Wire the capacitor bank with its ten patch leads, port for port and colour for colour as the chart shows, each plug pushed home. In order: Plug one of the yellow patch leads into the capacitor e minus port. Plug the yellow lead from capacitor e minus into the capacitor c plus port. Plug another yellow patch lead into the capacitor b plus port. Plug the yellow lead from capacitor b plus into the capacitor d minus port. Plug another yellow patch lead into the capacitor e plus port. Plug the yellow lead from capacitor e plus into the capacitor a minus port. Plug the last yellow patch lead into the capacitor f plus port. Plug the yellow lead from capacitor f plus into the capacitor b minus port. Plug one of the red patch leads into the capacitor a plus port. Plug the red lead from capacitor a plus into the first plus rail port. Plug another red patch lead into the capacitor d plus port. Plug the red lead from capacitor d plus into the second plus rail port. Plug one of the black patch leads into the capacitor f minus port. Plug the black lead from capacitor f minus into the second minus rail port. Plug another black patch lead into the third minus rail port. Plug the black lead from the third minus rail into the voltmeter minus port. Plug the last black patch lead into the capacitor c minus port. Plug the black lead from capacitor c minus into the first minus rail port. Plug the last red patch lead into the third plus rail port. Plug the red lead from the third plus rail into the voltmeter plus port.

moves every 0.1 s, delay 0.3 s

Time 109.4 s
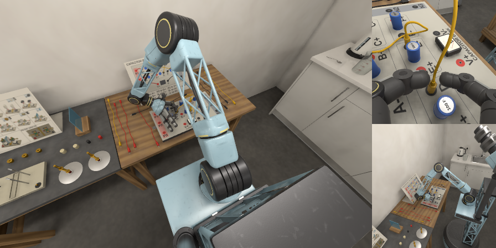C556 R486677394586550491493493400017t500480658i530625656m500521660r470625657e492550377

R479475501500500501500m500498500
R483466501500501502500
R490456500501505504500
R494451499501509506500e522470484
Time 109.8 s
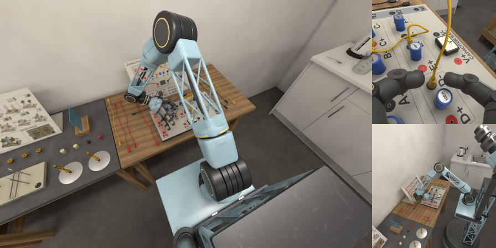C555 R481672395586550491493493400026t500475658i530625657m500524660r470625657e490548375

R494455499501515508500
R493464499502521510500
R489476498503527512500
R487485497505531512500
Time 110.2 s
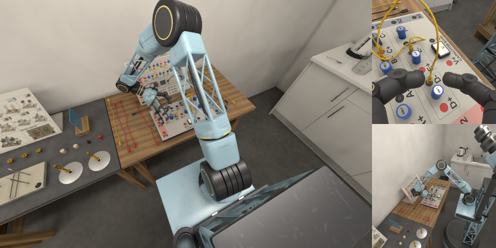C555 R475653395581556484485494401024t500475658i530625657m500523660r470625657e497535367

R486493496506534512500
R484500495507535512500
R483504494508535511500
R483507494509535509500
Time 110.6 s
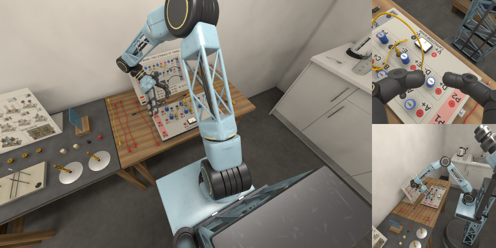C555 R469644393560570461450495414024t500475658i530625657m500522660r470625657e506529364

R482510493510536508500
R481512492511536507500
R481513491512535506500
R480514490512535504500
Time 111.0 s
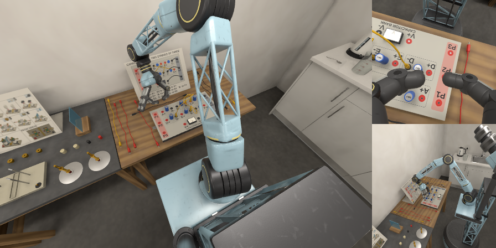C555 R461646390527582449415495447024t500475658i530625657m500522660r470625657e514523359

R479514489512535503500
R479515488512535501500
R478515487512535500500
R477515486511535499500
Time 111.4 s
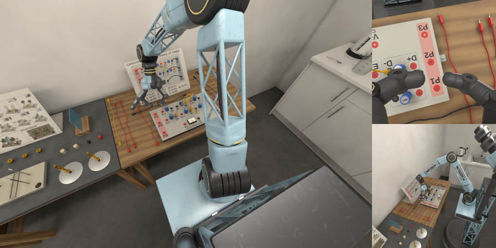C555 R453651387501590456401495487024t500475658i530625657m500522660r470625657e517518352

R478514486510533497500
R480514487509530496500
R481512487508527496500
R482511488507524496500e481496482
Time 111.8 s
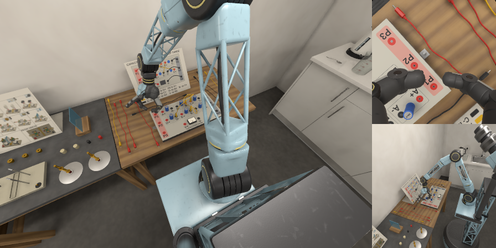C555 R444657382484595475407494536024t500475658i530625657m500522660r470625657e514511341

R483509489506522496500e483498487
R483509489505522496500e482500490
R483509488504522496500e480501490
R483509487504521495500e478503491
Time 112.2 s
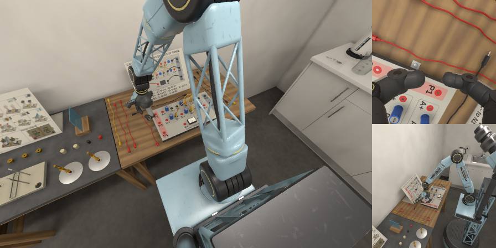C555 R435662377484599493431494572024t500475658i530625657m500522660r470625657e504508331

R482509486503521494500e476505492
R481508486503522494500e475506493
R480508486503522494500e475507495
R480508486502523494500e474509496
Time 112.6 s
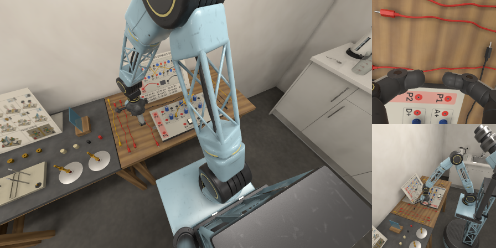C555 R429666373490599502453493588024t500475658i530625657m500522660r470625657e497509328

R478509484501525494500e470511494
R476509481501527494500e465512491
R472509479500529493500e461515489
R469509476499531492500e460518490
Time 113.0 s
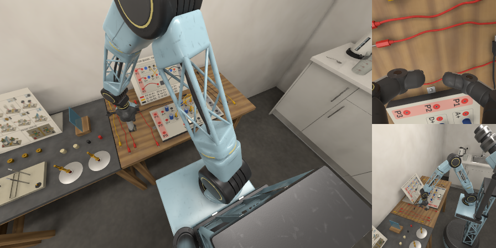C555 R420669367501600507487493599024t500475658i530625657m500522660r470625657e483513326

R469508476498530493500
R472506478498527494500
R479504482498521496500
R485503487498514497500
